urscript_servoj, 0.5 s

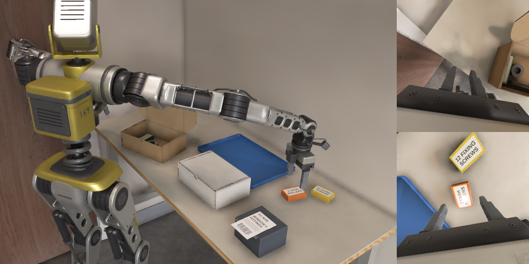R joints 43 88 -73 51 109 -67 8, 260 -707 77, 0 1 -100, -76 -65 0, 76. L joints 92 55 -114 134 51 -69 79, 379 178 133, 39 -5 -92, -17 -99 -2, 31. Torso joints 461. Base. Camera -962 -825 865, 82 33 -46, 38 -93 1
servoj([0.7421, 1.5378, -1.2689, 0.8904, 1.9069, -1.1623, 0.1349]) # right
rq_move(79) # right
servoj([1.6049, 0.9611, -1.9848, 2.3363, 0.8974, -1.1957, 1.3743]) # left
rq_move(182) # left
set_torso([0.461])
set_base([0.000, 0.000, 0.0000])

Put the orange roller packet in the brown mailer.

servoj([0.7214, 1.5139, -1.2809, 0.8697, 1.9188, -1.1299, 0.1246]) # right
